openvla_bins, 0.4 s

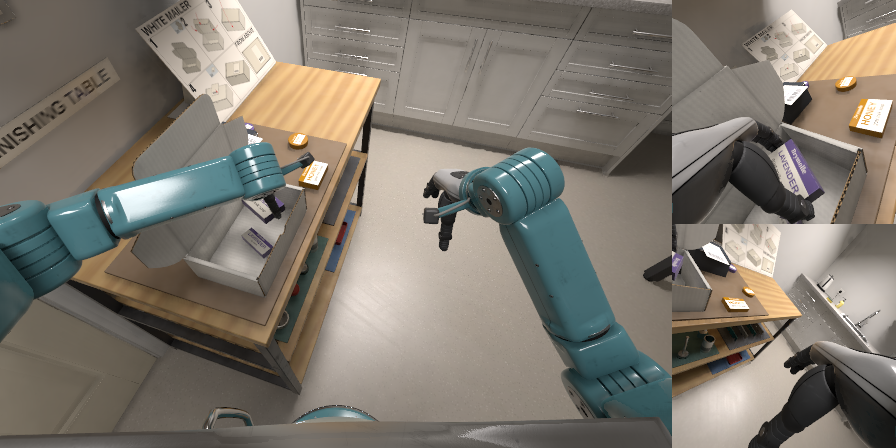R 185 -13 568, 0 58 81, -2 -81 58, 96, tips 15 -12 123, 21 106 124, 4 106 125. L -157 -48 660, 11 49 87, 72 56 -40, 77, tips 15 0 125, 21 -91 125, 4 -92 125. Base. Camera 1407, 0 -58 -81

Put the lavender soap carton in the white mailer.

128 128 128 128 128 128 255 128 128 128 128 128 128 128 128 128 128 156 167 128 128 128 165 128 129 128 128 127 128 128 128 128 128 128 128
